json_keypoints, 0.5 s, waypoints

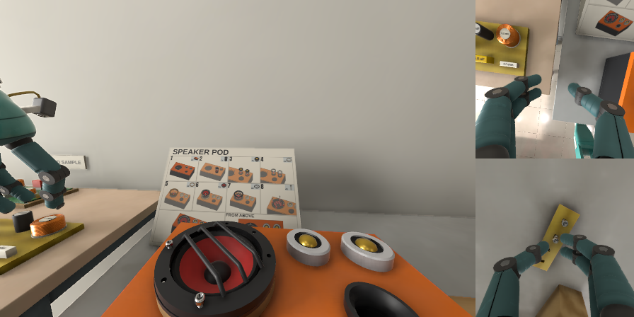R 487 -570 50, 2 0 -100, -87 -48 -2, 16, tips 0 -17 145, 12 16 147, -12 16 146. L 389 326 199, 29 6 -95, 8 -100 -4, 40, tips 0 29 146, 12 -28 147, -12 -28 147. Base. Camera 200 9 291, 98 9 -15, 10 -100 0
{"right": {"points": [484.3, -570.3, 170.0, 502.4, -561.1, 50.3, 470.8, -578.6, 49.7], "thumb": [0.0, -17.2, 145.1], "index": [11.5, 16.2, 146.6], "middle": [-11.5, 15.9, 146.4]}, "left": {"points": [354.0, 318.1, 313.8, 391.7, 295.7, 198.1, 386.7, 355.3, 200.5], "thumb": [0.0, 29.0, 145.7], "index": [11.5, -27.8, 146.8], "middle": [-11.5, -28.0, 146.9]}, "base": [0.0, 0.0, 0.000]}

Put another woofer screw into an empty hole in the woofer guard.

{"right": {"points": [482.3, -569.9, 162.6, 498.3, -563.3, 43.1, 474.4, -576.7, 42.3], "thumb": [0.0, -13.2, 145.1], "index": [11.5, 11.2, 146.6], "middle": [-11.5, 10.9, 146.4]}, "left": {"points": [353.8, 318.3, 313.4, 391.6, 296.0, 197.8, 386.6, 355.6, 200.2], "thumb": [0.0, 27.9, 145.4], "index": [11.5, -27.9, 146.7], "middle": [-11.5, -28.1, 146.8]}, "base": [0.1, -0.1, 0.000]}
